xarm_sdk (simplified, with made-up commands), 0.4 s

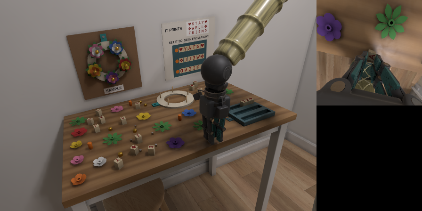R 511 -31 814, 0 0 -100, -22 -97 0, 19. Base. Camera 123 391 1235, 77 -44 -46, -53 -84 -9
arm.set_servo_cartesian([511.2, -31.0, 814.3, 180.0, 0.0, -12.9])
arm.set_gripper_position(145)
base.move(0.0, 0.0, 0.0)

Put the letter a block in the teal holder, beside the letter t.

arm.set_servo_cartesian([511.4, -31.2, 827.0, 180.0, 0.0, -12.9])
arm.set_gripper_position(84)
